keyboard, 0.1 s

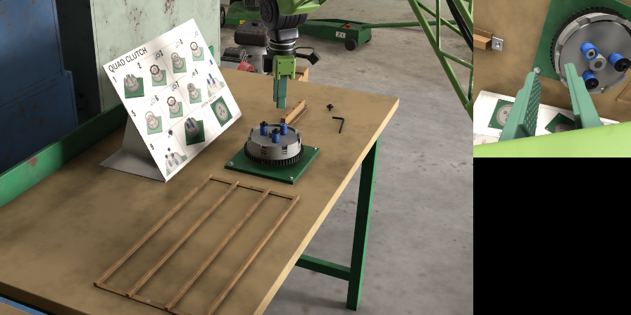R 110 645 1485, 0 100 0, 13 0 -99, 31. Base. Camera 765, 0 47 88, 100 -1 0

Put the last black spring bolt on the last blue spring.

> d11 f1 w15 q8
